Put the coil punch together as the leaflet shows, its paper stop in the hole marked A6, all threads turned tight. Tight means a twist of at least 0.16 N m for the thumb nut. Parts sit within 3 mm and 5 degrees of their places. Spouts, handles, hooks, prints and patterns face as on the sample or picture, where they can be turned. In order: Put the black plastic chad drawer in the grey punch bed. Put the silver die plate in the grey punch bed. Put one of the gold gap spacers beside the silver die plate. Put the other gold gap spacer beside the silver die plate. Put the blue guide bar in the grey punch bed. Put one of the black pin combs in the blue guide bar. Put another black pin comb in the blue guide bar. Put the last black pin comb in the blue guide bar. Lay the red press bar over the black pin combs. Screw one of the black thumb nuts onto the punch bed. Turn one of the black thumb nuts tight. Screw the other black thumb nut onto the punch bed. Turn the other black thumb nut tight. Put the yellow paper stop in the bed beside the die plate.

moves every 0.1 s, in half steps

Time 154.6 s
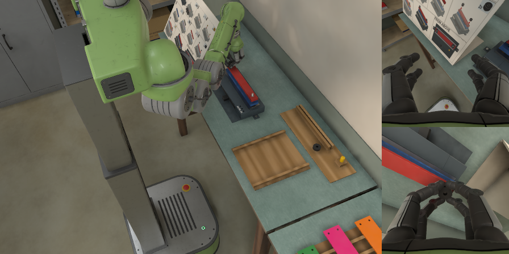C552 R520766543500600500427500568000t519492646i518508646m482508646r482492646e493715471 L464767539525562575595500468101t518559646i518442647m482442646r482559647e378724521

R499498496500608500500t499501500i500499500m500498500r500501500
R498498498500608500500
R498498498500604500500
R499498496500588500500
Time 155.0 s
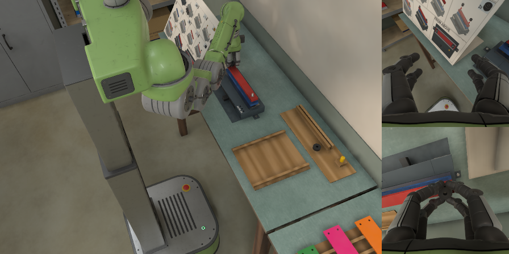C552 R520766543500600500494500600000t519492646i518507646m482508646r482492646e493715471 L464767539525562575595500468101t518559646i518442647m482442646r482559647e378724521

R499498496502568500500m500499500r500499500
R498498498502538500500t500499500i500501500
Rm500500499
hold
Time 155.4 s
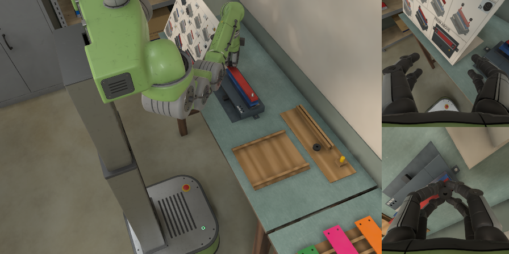C552 R520766543500600500526500597000t519491646i518508646m482508646r482492646e493716471 L464767539525562575595500468101t518559646i518442647m482442646r482559647e378724521

R499498496
Rm500500501
R498498498500494500500t500498501i500503501m500502501r500497501
R498498498500486500500t500494501i500506501m500506501r500494501
R499498496500464500500t500492501i500508501m500508501r500492501
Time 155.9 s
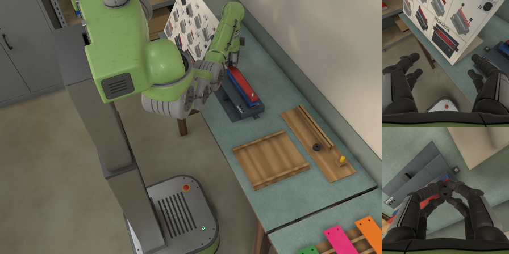C552 R520766543500600500523500597002t519491646i518509646m482508646r482491646e494716471 L464767539525562575595500468101t518559646i518442647m482442646r482559647e378724521

R499498496500442500500t499493500i500508500m500508501r500492501
R498498498500416500500m500506500
R498498498500398500500i500502500m500503500r500498500
R498500498500388500500m500501500
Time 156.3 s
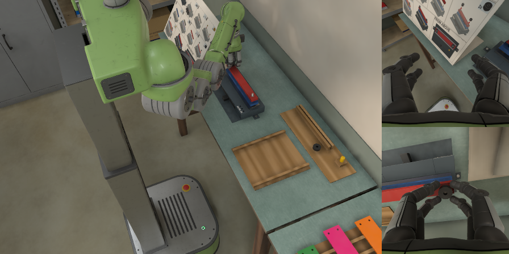C552 R520766543500600500476500597018t518483647i518517646m482517647r482483647e494715471 L464767539525562575595500468101t518559646i518442647m482442646r482559647e378724521

R500498498500386500500
R500498498500386500500m500499500
R498498498500386500500
R499498496500386500500
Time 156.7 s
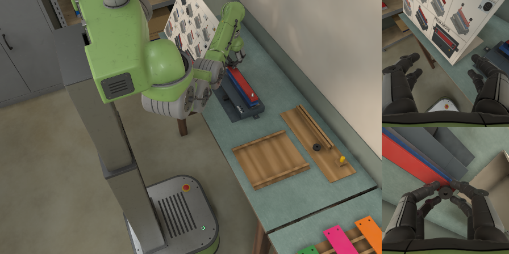C552 R520766543500600500413500549018t518483647i518517647m482517647r482483647e494714471 L464767539525562575595500468101t518559646i518442647m482442646r482559647e378724521

R498498498500386500500
R499498496500386500500
R498498498502386500500
R498498498502386500500
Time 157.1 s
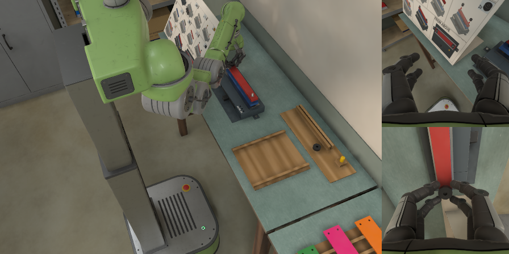C552 R520766543500600500408500460018t518483647i518517647m482517647r482483647e494712471 L464767539525562575595500468101t518559646i518442647m482442646r482559647e378724521

R498498498500386500500
R498498498500386498500
R498498498500386498500
R499498496500386500500
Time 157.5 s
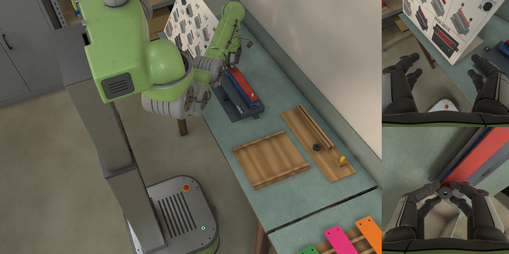C552 R520766543500600500466500406018t518483647i518517647m482517647r482483647e493711471 L464767539525562575595500468101t518559646i518442647m482442646r482559647e378724521

R499496496500386500500
R499498496500388500500
R498498498502386500500
R500498498500386500500
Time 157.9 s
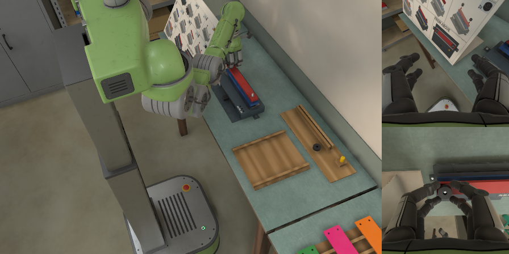C552 R520766543500600500545500411018t518483647i518517647m482517647r482483647e493708471 L464767539525562575595500468101t518559646i518442647m482442646r482559647e378724521

R500498498500386500500
R498498498500386500500
R498498498500390500500
R499498496500408500500
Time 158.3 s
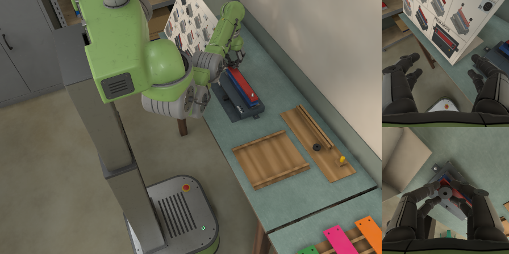C552 R520766543500600500593500462018t518483647i518517647m482517647r482483647e493705471 L464767539525562575595500468101t518559646i518442647m482442646r482559647e378724521

R498498498500432500500
R498498498502462500500
R498498498
R499498496500498500500
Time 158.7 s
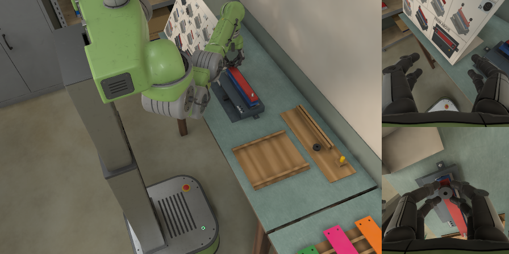C552 R520766543500600500600500503018t518483647i518517647m482517647r482483647e493704470 L464767539525562575595500468101t518559646i518442647m482442646r482559647e378724521

hold
R498498498
Rt500503500i500497500m500497500r500503500
R498498498500504500500t500505500i500495500m500495500r500505500
